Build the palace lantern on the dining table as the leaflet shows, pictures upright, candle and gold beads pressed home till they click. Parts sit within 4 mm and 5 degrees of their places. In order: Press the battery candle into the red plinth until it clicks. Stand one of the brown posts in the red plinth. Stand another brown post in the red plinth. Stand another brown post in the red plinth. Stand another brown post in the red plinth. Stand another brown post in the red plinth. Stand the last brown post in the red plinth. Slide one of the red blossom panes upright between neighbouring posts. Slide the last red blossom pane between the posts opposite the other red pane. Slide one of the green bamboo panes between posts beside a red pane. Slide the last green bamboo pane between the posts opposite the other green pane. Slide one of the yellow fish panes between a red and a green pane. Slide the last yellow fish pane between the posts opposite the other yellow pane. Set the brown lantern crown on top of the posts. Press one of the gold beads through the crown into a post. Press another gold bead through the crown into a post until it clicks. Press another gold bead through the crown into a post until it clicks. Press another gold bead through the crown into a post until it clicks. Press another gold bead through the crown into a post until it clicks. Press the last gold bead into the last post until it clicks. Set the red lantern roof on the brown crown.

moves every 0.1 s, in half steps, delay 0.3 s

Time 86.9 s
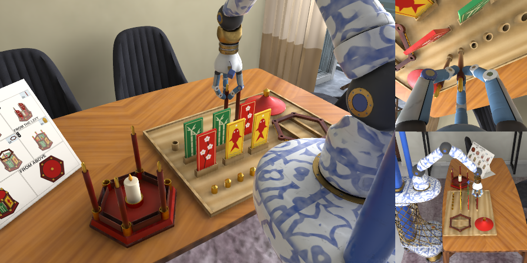C535 R523619472500600500412500548007t500488645i509506644m490506644e551506415

R470460481
R445466468
R425472454
R411478446
R408484443
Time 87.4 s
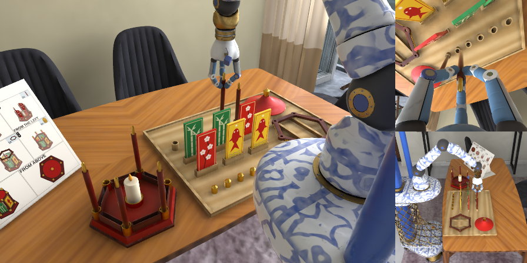C535 R518608469500600500412500548007t500488645i509506644m490506644e551501410

R407490445
R406492444
R408494441
R411496438
R414496435
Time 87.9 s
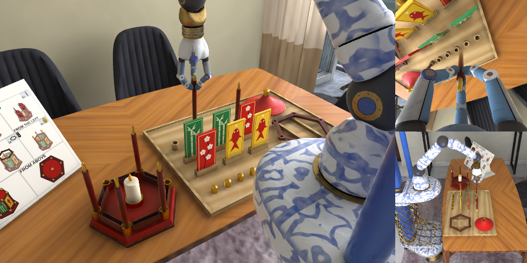C535 R492602453501600500412500548007t500488645i509506644m490506644e539499401

R415494432
R421494426
R426496420
R429496417
R432498414
